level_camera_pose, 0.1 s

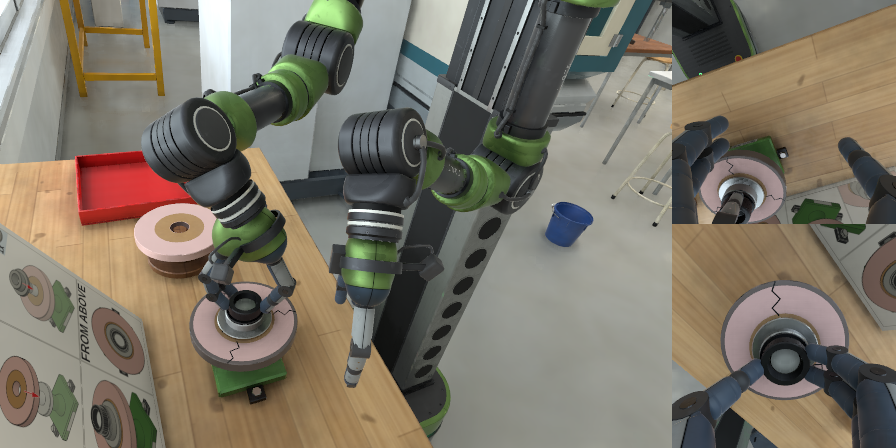R -55 452 408, 0 100 0, -98 0 17, 36, tips 0 -27 144, 12 28 146, -12 25 146. L 83 424 348, 1 100 0, 1 0 -100, 104, tips 0 61 146, 12 -60 147, -12 -60 147. Base. Camera 577, 9 60 80, 99 -15 0
R486613352500600500402500517036t500500500i500500500m500500500 L521606337501600500501500400104t500500500i500500500m500500500 B500500500

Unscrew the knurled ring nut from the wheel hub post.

R486613352500600500401500517041t500496500i500503500m500503500 L521606337500600500501500400105
